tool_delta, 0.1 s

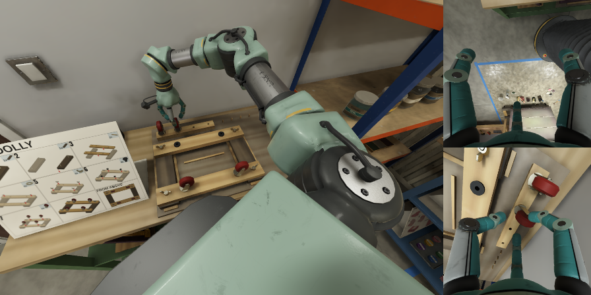R -206 483 534, 0 100 -1, -21 1 98, 45, tips 0 -30 146, 27 15 147, -27 15 146. L -508 323 -105, 0 100 0, 74 0 68, 142, tips 0 82 147, 71 -41 147, -71 -41 147. Base. Head -42 52. Camera 604, 0 79 61, 100 0 0

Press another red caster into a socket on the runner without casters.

R500514502499500490501t500500500i500500500m499500500 L500500500
